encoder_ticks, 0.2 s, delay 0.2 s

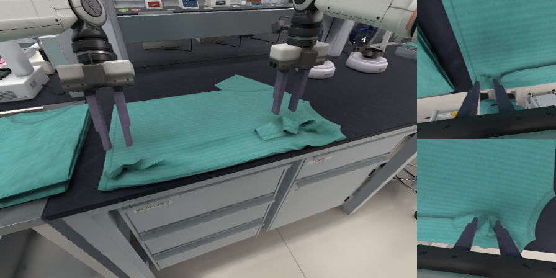R joints 113 20 -117 45 119 -97 7, 596 -246 914, -7 -2 -100, 24 -97 0, 44. L joints 115 25 -116 62 136 -107 48, 466 184 917, -45 -10 -89, 24 -97 0, 34. Torso joints 215. Base. Head -3 41. Camera 154 -4 1192, 75 -4 -66, -5 -100 0
3336,2272,716,2558,3397,944,2125,44,3351,2330,726,2758,3601,835,2595,34,215,0,0,2048,2016,2517

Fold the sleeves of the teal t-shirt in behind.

3423,2429,724,2878,3363,1055,2273,45,3462,2416,712,3017,3553,975,2713,34,214,0,0,2048,2017,2516
